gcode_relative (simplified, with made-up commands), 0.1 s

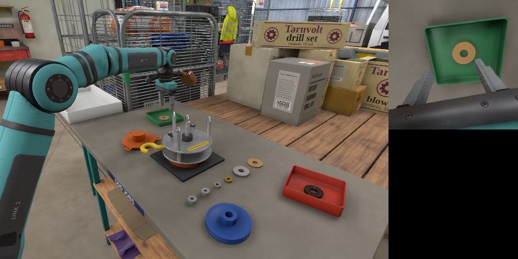R 858 331 82, 0 -1 -100, 0 100 -1, 72. Base. Camera 260 -521 454, 61 66 -43, 74 -67 2

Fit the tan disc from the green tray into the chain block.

G91 G1 X-0.3 Y4.0 Z-4.9 A0.0 B0.0 C-0.3 S72.3
